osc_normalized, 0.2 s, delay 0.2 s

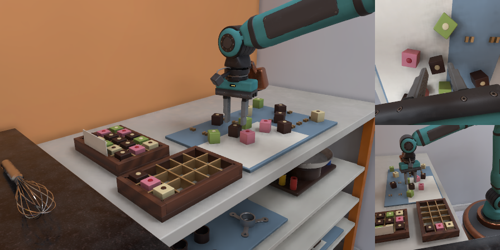R 657 199 61, 0 0 -100, 86 50 1, 41. Camera -91 720 371, 85 -41 -34, -45 -89 -3

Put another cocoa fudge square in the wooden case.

[0.001, 0.000, -0.005, 0.000, 0.000, 0.000, 0.26]
